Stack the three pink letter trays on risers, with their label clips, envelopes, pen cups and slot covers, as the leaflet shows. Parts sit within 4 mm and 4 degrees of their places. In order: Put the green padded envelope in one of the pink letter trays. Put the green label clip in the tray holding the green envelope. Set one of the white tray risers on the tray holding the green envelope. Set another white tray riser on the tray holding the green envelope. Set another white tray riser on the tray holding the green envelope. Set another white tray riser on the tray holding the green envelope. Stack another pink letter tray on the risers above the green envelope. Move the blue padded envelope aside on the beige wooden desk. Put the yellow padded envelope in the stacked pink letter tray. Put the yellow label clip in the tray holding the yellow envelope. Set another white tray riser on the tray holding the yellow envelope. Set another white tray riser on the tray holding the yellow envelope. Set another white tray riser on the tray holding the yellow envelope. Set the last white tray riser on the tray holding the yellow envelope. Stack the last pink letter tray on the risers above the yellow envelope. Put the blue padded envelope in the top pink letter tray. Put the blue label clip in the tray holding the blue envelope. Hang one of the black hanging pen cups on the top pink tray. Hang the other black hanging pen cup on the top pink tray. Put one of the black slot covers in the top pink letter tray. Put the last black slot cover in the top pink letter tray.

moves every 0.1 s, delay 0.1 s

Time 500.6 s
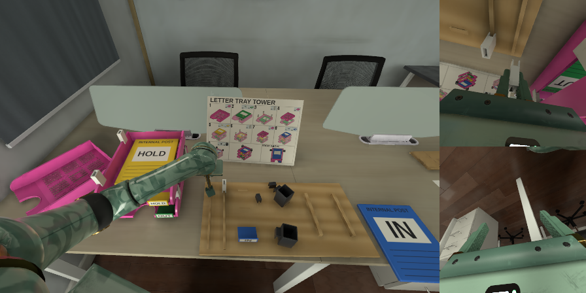C544 R587675232515590540406500534110e537598158 L488643360501590543400500501015e425602300 E520544

L469470536500498500500
L470472535
L469471536500499501500
L469473536501498501500
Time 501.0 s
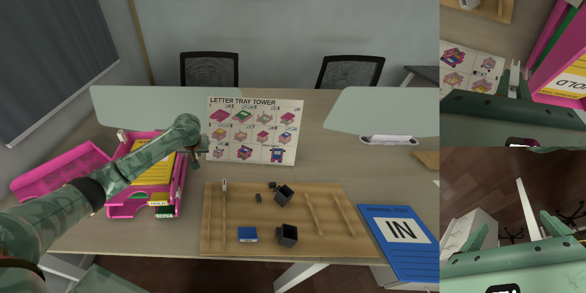C544 R587675232515590540406500534110e537598158 L475630375500591542400500500015e420595306 E520544

L469475536501498500500
L470481535
L473490530501499500500
L482497521
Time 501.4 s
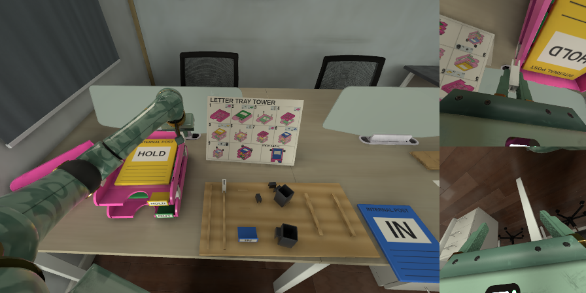C544 R587675232515590540406500534110e537598158 L462620390499591542400500498015e418586312 E520544

L492499509
hold
L500500499
hold
